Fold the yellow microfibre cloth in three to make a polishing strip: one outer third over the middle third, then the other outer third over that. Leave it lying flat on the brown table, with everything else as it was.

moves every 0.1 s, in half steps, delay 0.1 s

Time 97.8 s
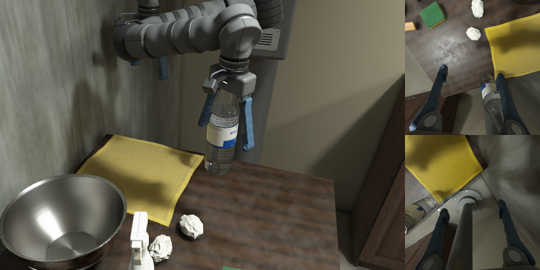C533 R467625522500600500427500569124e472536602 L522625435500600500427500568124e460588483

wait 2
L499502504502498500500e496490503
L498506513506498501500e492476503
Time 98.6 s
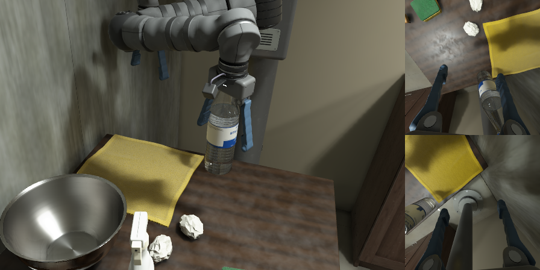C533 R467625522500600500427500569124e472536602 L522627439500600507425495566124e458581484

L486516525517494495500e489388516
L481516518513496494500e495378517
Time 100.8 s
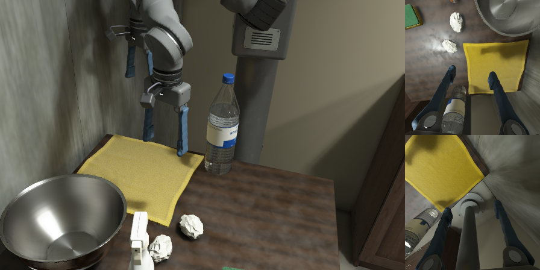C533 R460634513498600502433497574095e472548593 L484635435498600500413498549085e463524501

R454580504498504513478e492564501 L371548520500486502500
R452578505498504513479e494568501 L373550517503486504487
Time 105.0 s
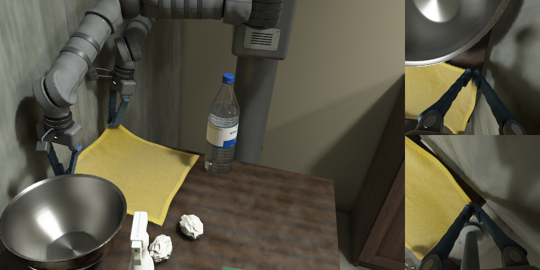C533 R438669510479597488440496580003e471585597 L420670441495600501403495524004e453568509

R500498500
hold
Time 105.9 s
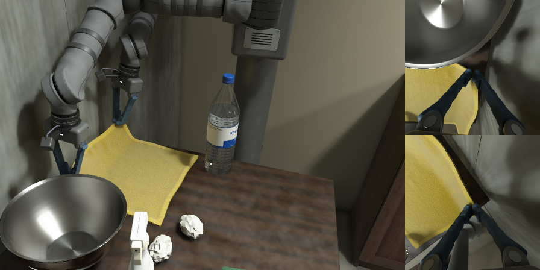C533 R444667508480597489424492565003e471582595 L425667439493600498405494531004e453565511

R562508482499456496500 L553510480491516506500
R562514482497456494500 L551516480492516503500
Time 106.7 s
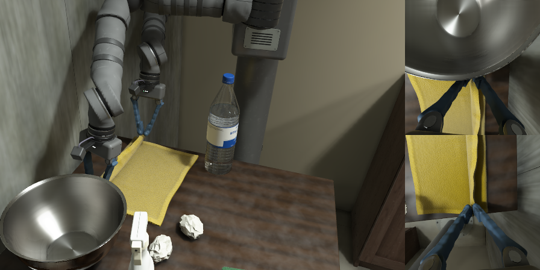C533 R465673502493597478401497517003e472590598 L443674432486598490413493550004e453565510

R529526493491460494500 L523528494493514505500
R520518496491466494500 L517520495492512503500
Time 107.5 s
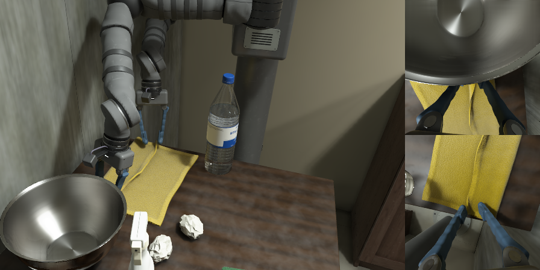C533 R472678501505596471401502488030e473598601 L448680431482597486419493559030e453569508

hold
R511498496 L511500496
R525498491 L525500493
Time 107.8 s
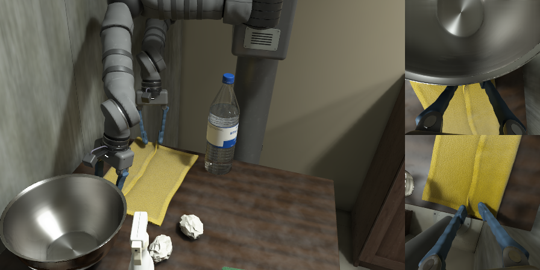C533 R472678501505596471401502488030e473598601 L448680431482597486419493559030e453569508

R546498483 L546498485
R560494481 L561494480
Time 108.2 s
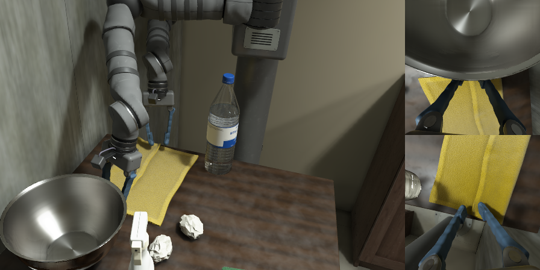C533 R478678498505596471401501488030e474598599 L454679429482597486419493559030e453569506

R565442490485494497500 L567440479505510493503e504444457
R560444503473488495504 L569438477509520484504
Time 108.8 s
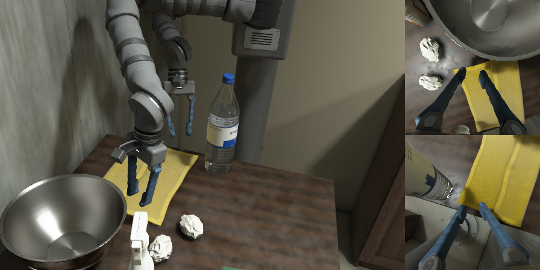C533 R496667498511588454402501479034e472601609 L474667422490599494429497570034e455558493

R536526495475488495500 L544522484507520484500
R521522492483492497500 L525524491504512491500
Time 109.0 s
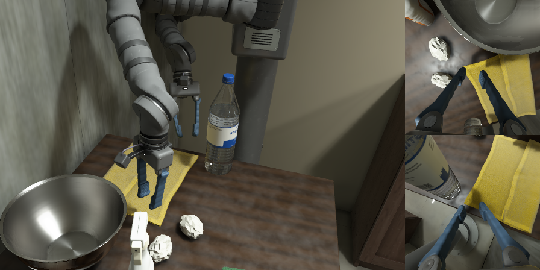C533 R500669498514584447403501475034e474608616 L479667421495600497434499575034e456559488

hold
R502506498 L504508499
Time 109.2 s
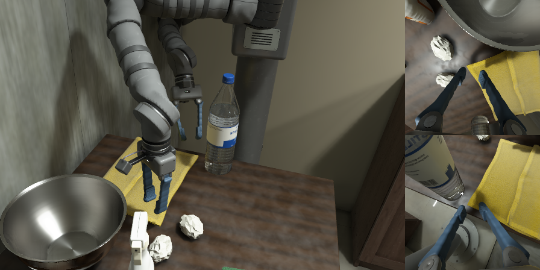C533 R503671498518579441404500471034e476612618 L483669419499600500439500579034e456561486

L500502500500502500500e501494496
hold
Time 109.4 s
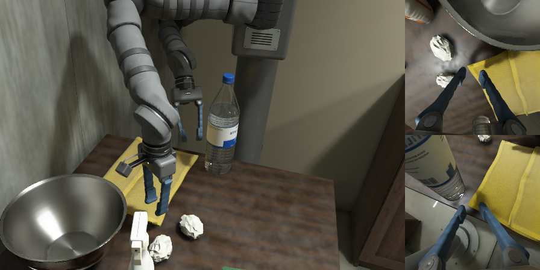C533 R504672497518578440405499470034e476613618 L483670419500600500439500579034e456562485

hold
hold
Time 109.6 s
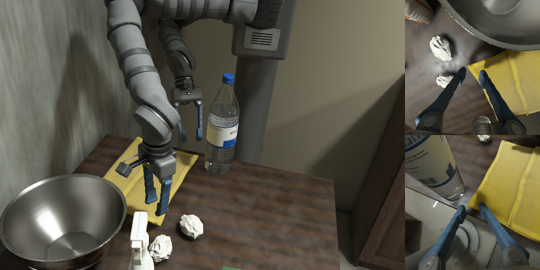C533 R503672497518578440404499470034e476613618 L483670419500600500440500580034e456561485

R507522484 L502528500
R515542471 L504554499
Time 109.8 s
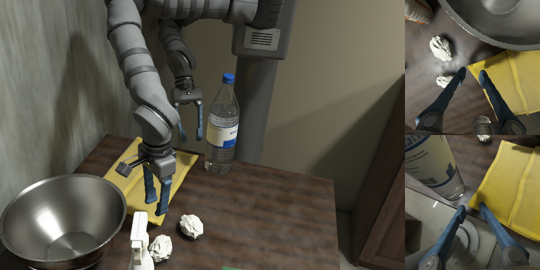C533 R503672497518578440404500470034e476613618 L483670419500600500440500580034e456561485

R519554462 L504568499
R516546467 L502560500
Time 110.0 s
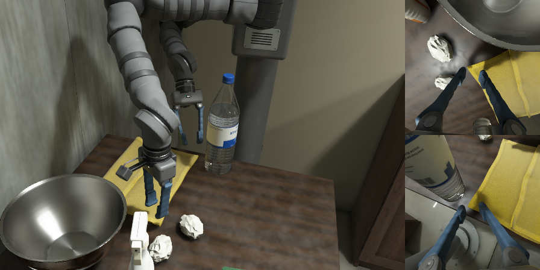C533 R504674496518578440404500470034e478615616 L483673419500600500440500580034e456564484

R510532476 L502540500
R503520485500500500489 L500526500500500500489
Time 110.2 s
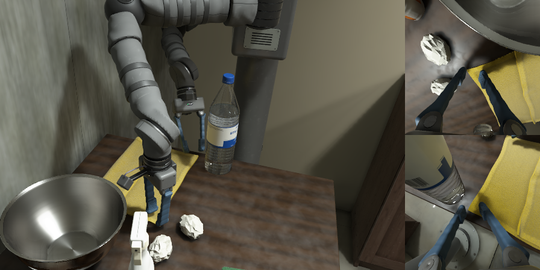C533 R506680492519578440405500470034e480617613 L484680419500600500440500580034e457569483

R496510491 L496512503
R491508494500500500478 L493506507500500500478
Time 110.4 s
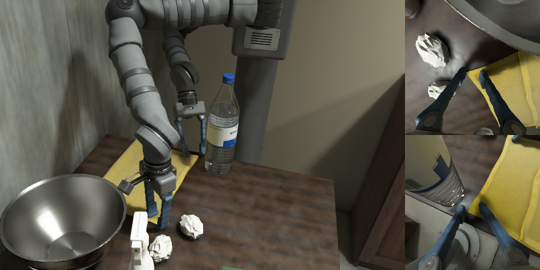C533 R507681490518578440405500470034e481619611 L484683419500600500440500580034e457571483

R491508494 L492506512
R489506496500500498494 L490506514500500500490
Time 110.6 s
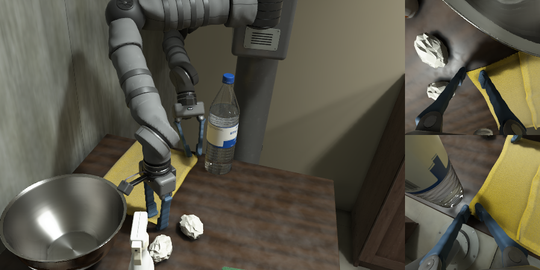C533 R506682490518578440405499470014e482618610 L483683419500600500440500580034e457571483

R485508495502500500494 L492506512500498500494
R487506496 L490504512500498500494
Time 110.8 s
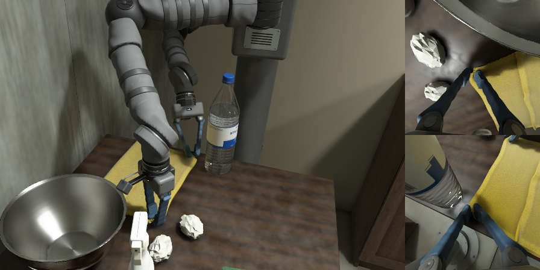C533 R505682489518577440405499470003e482618610 L483683421500600500440500580012e457572485

R489508498 L494506509500500500494
R492508499 L493506507500500500490
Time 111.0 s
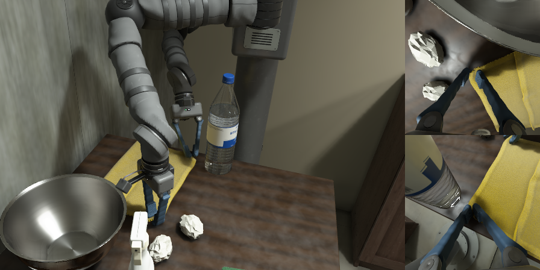C533 R504682488519578440405500470003e481618609 L482683421500600500439500579020e456571486

L498504502500500498493
R494504501 L500500500500500498495
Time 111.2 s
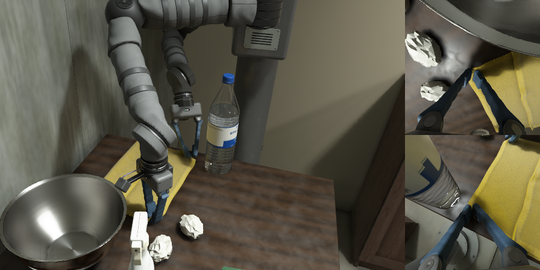C533 R504682488519578440405500470003e481618609 L481684422500600500439500580004e456572486

R494494501 L498492500e500486500
R494480501 L496478503e498476500
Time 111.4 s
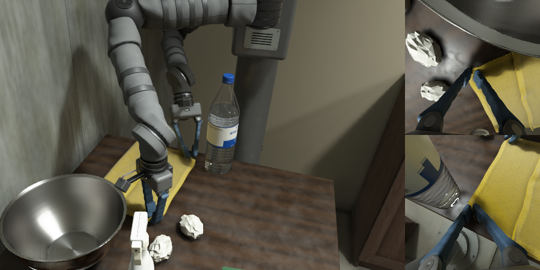C533 R504682488519578440405500470003e481618609 L481683422500600500439500579008e456572487

R492458503 L494456503
R491442504 L491442504
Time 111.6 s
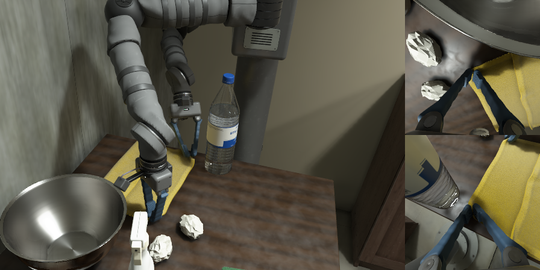C533 R503681488518578440405500470003e481617609 L481682422500600500439500580003e456570487

R491448504504500499500 L491448504
R492466503508500499500 L490466502
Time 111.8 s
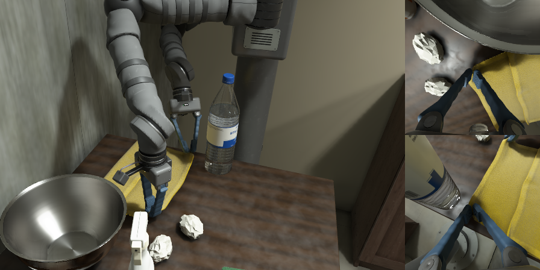C533 R502676489518578440405500470003e479614610 L480677423500600500439500580003e455566488

R496482501508500499500 L496482501
L498494500
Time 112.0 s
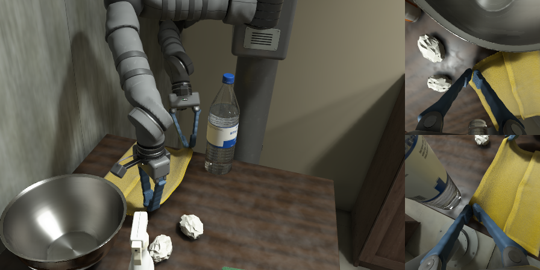C533 R502673489519579442404501470003e477611609 L480674423500600500439500580003e455563489

hold
R500500500
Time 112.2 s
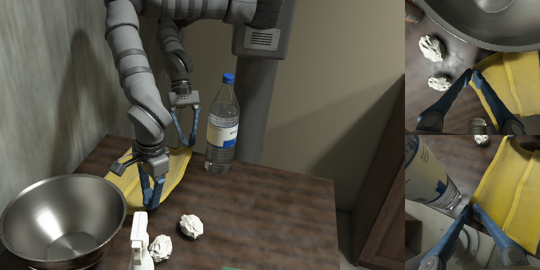C533 R501672489519580443405501470003e477610608 L479673423501600500439500579003e455563489

hold
R500500500502502500500
R494494503510508498500 L494494503498494502500
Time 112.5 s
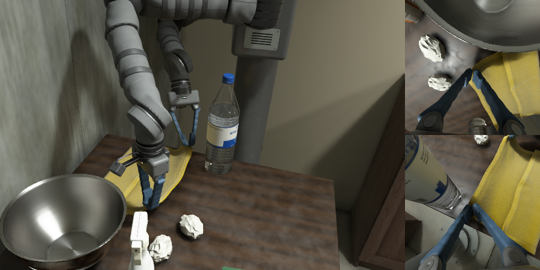C533 R501672489519580443404501470003e477610608 L479673423501600500439500579003e455563489

R487488506518516499500 L489488504498488502500
R483484509522520498500 L483484507496484503500
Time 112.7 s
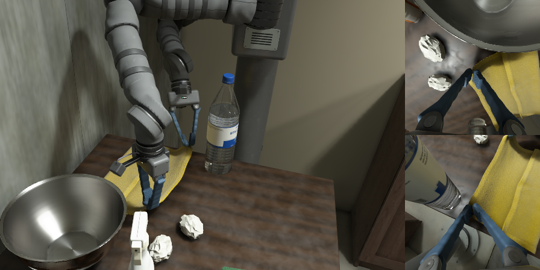C533 R501671489518581444404502472003e476609607 L479673423500600500439500579003e455563490

R482482512524522500500 L479482508496482503500
R478482514522522500500 L474482511496480503500
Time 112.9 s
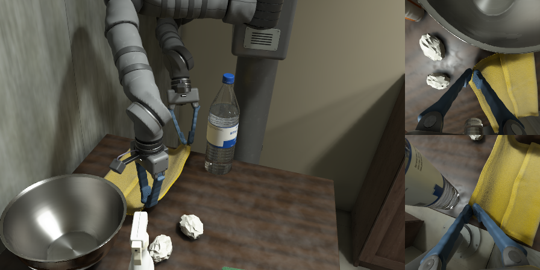C533 R499670490515585449403504478003e475606605 L478671424499600499435500576003e455562491

R471480518521522502500 L468482514496480503500
R469480518520522500500 L464484515496480503500
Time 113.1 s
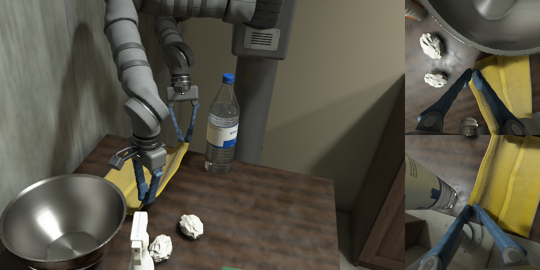C533 R498668491512588454401506485003e474602603 L476670424499600498431501572003e454561494

R465480519518522501500 L462486515496482503500e496492535
R465484519517524503500 L462490515496482503500e496494535
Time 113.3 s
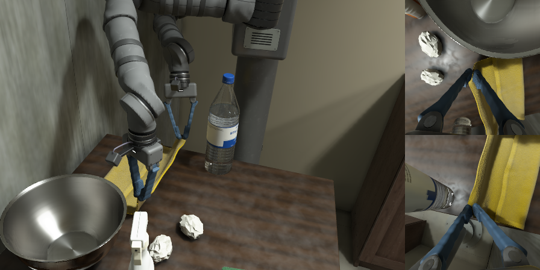C533 R495667493509591459400506492003e473598601 L473668426498600496427501568003e454561498

R461490521515524503500 L460494516496482503500e496498535
R461494521515522503500 L460496515496480503500
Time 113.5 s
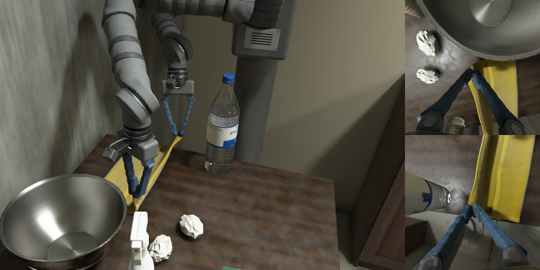C533 R492665494506593463400506499003e472594600 L469667427498600495423501564003e453560501

R459498522513522504500 L460498515496480503500
R461500519503522504500 L460502514496480503500
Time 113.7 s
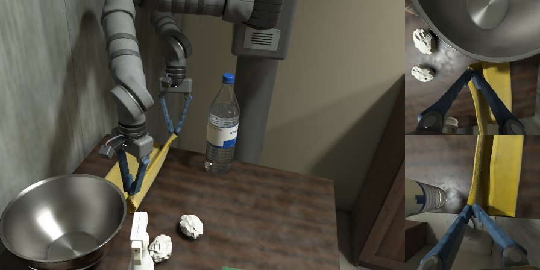C533 R488664496502594467400505507003e471591599 L466667429497600494419501559003e453560504

R461506519491522504500 L458506514496482503500
R459510520483522505500 L458510514496482503500
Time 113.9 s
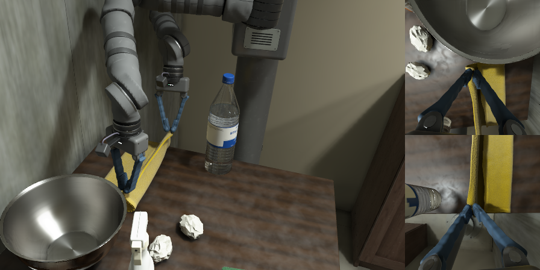C533 R485664498499595469401503514003e471589599 L462667430497600493416501554003e453562507

R457512520481524506500 L458514516494480503500
R449522524483530505500 L449522520494474503500
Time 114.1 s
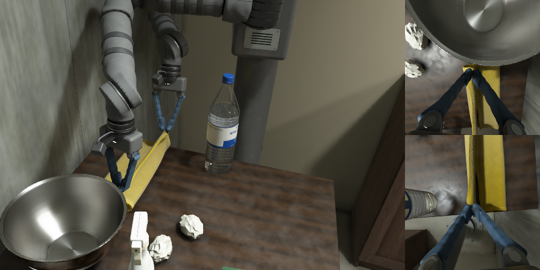C533 R481665500495593464402503520003e470591604 L458667431497600492413501549003e453563510

R440530527485538505500 L439530521493470505500e501536540
R446534524488536502500 L446532518495472505500
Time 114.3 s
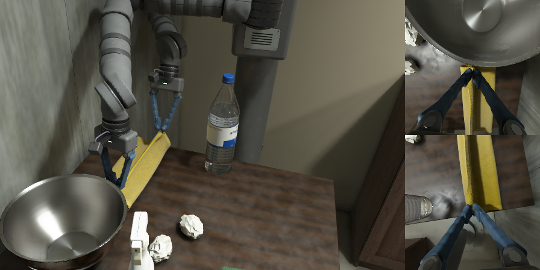C533 R477666501491591460404503528003e469593609 L454669433497599490410501543003e453566513

R498500500500500500500 L511492496502506500500
hold
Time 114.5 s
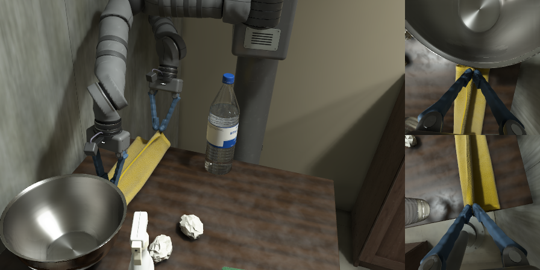C533 R476667502490591459405503530003e469594609 L449672434496599488406501535002e453569517

hold
hold
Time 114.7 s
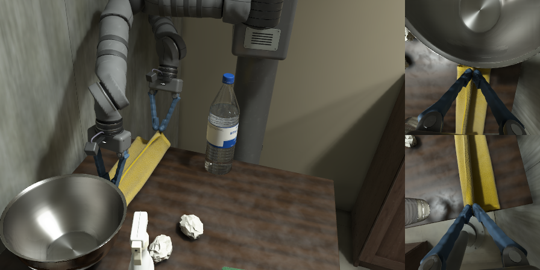C533 R476667502490591459405503530003e469594610 L452670433496599489408501540002e453567515

hold
hold
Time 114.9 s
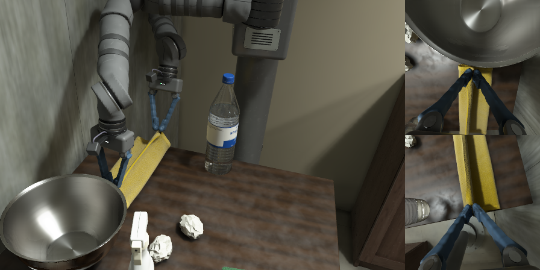C533 R476667502490591459405503530003e469594610 L453669433496599490409501541002e453566514

hold
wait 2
Re511532504
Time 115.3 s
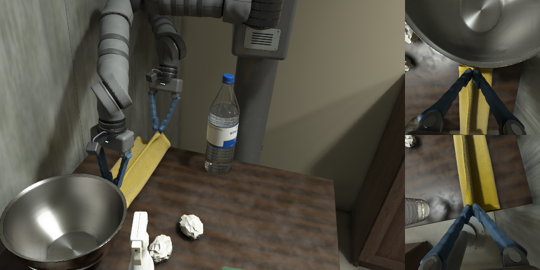C533 R476667502490591459405503530003e469594610 L453669433496599490409501541003e453566514

Re522560508
Re532582510
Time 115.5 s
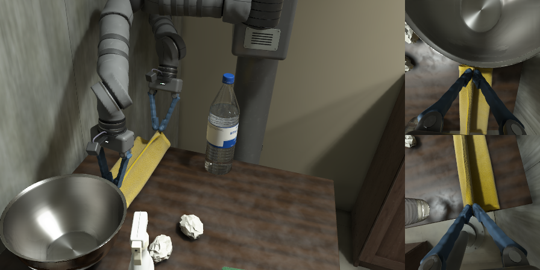C533 R476667502490591459405503530003e470595610 L453669433497599490409501541003e453566514

Re538584507 L500500500
Re543582504
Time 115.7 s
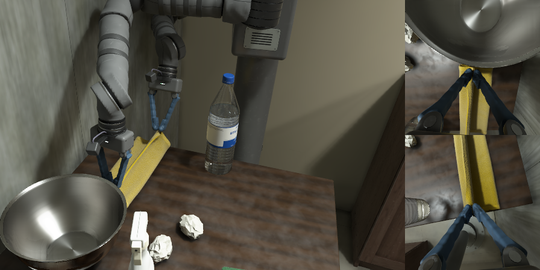C533 R476667502490591459404503530003e472602611 L453669433497599490409501541003e453566514

Re545578500
Re536556497
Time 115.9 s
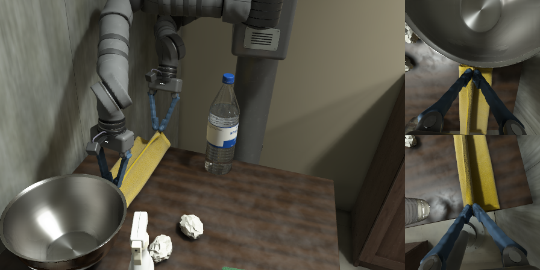C533 R476667502490591459404503529003e476610611 L453669433497599490409501541003e453566514

hold
hold
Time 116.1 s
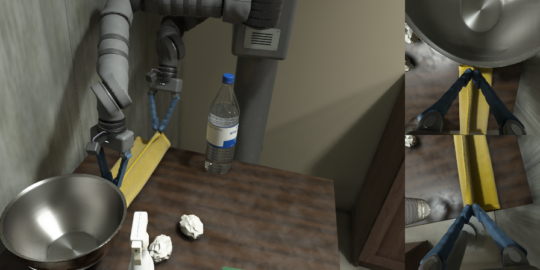C533 R476667502490591459404503529003e479615611 L453669433497599490409501541003e453566514

hold
R477508510498514502500 L481508506496490501500
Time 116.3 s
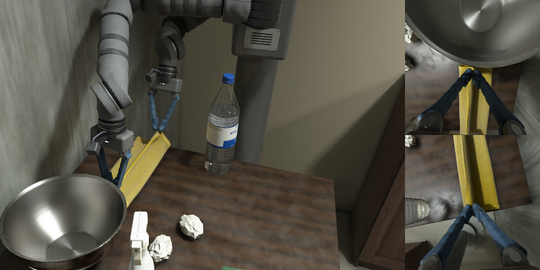C533 R476667502490591459405503530003e480617611 L453669433497599490409501541003e453566514

R453518519494530501500 L461518511494478503500
R440530525492540501500 L450530517492470503500
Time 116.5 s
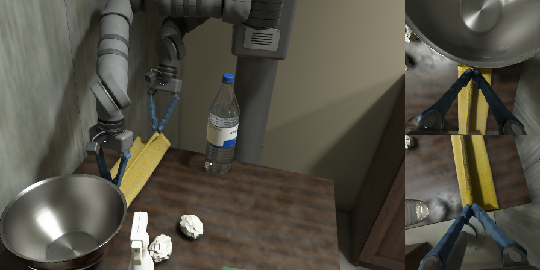C533 R474668502488591459406502534003e480617612 L451670434497599489408501538003e453567515

R442538525490542502527 L454538517493468505527
R457536518492538503500 L465536510493470505500
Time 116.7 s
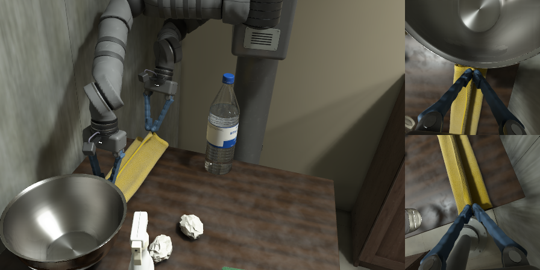C533 R469670505483589459411503545003e481619614 L447673435497599486404501529003e453570518

R470530514494532501500 L479528506493476505500
R485516507496520501500 L490516502494484503500
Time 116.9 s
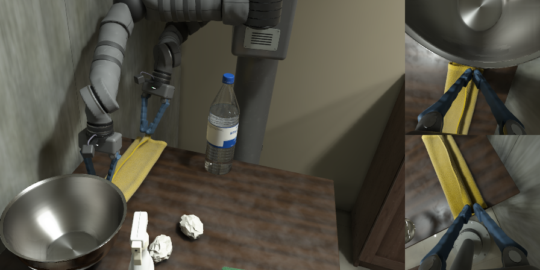C533 R465674506477588459417504555016e483622616 L444676436497599484402500520002e454574521

R494508501 L494506503498492502500
R498502500 L498502500
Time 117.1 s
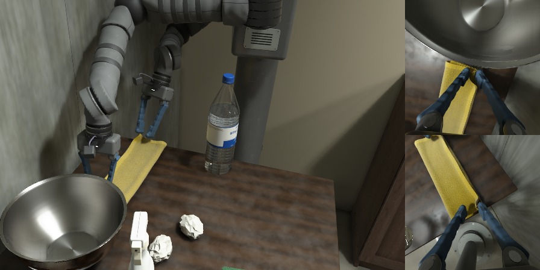C533 R464675507475588459420505560030e484623617 L443677436497598482401500516028e454577522

hold
hold
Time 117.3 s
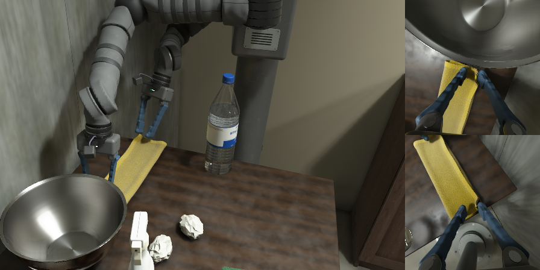C533 R464675507475588459420505560030e484624617 L443677436497598482401499515030e454577522

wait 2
R490498502502500500500 L492498503
R479496506504500501500 L481498506
